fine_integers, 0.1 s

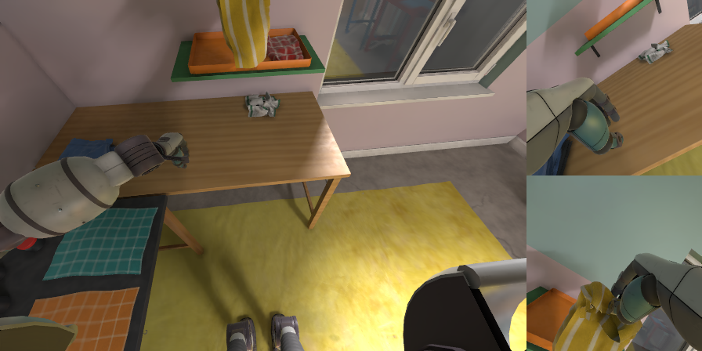R 801 -17 662, 64 0 -77, 77 0 64, 0, tips 21 52 150, 29 72 154, 6 73 154. L 623 245 178, 18 0 -98, -98 -1 -18, 24, tips 21 -36 153, 30 -80 155, 5 -80 155. Base. Head -6 54. Camera 115 -8 748, 58 -6 -81, -10 -100 0
80061,-1742,66241,18227,18209,6629,0,2140,5230,15014,2868,7219,15393,594,7312,15372,62313,24452,17847,-21416,21158,-1956,2356,2127,-3597,15327,2989,-8001,15469,532,-7985,15468,0,0,0,-988,9511

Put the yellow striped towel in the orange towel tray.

80007,-1658,66247,18213,18194,6634,0,2452,7271,14131,2902,5518,14672,635,6490,14971,62284,24484,17861,-21416,21158,-1960,2401,2148,-3619,15313,2986,-8039,15469,535,-7972,15452,-4,-2,2,-975,9510
